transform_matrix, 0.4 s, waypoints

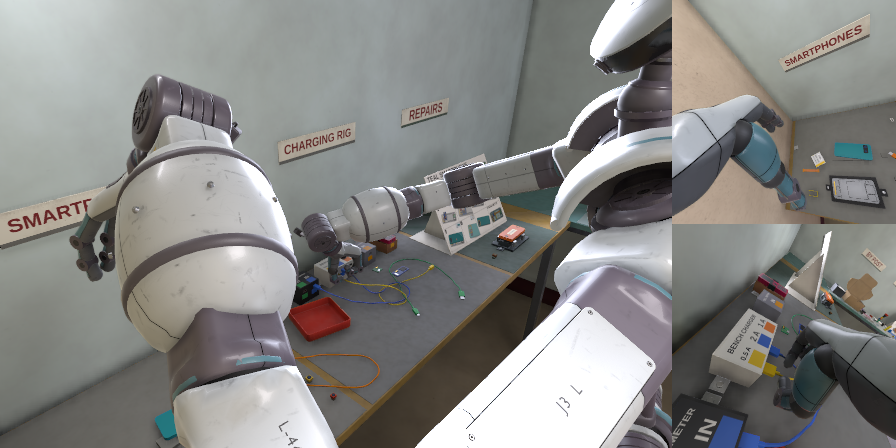R 659 -319 43, -2 -4 -100, -37 -93 4, 8, tips 24 38 134, 26 79 135, 9 54 92. L 621 414 488, -1 0 -100, -99 -17 1, 119, tips 22 14 152, 30 -130 154, 6 -130 154. Base. Camera 137 771 825, 41 -80 -44, -89 -46 0
right matrix: 0.928 -0.373 -0.016 0.659 -0.373 -0.927 -0.039 -0.319 0.000 0.042 -0.999 0.043; gripper: 0.008; thumb: 0.024 0.038 0.134; index: 0.026 0.079 0.135; middle: 0.009 0.054 0.092
left matrix: 0.168 -0.986 -0.005 0.621 -0.986 -0.168 -0.004 0.414 0.003 0.006 -1.000 0.488; gripper: 0.119; thumb: 0.022 0.014 0.152; index: 0.030 -0.130 0.154; middle: 0.006 -0.130 0.154
base: 0.000 0.000 0.000

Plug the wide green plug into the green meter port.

right matrix: 1.000 -0.011 0.002 0.592 -0.011 -0.999 -0.047 -0.341 0.003 0.047 -0.999 0.095; gripper: 0.019; thumb: 0.024 0.031 0.134; index: 0.025 0.085 0.135; middle: 0.009 0.054 0.093
left matrix: 0.168 -0.986 -0.005 0.621 -0.986 -0.168 -0.003 0.414 0.003 0.005 -1.000 0.488
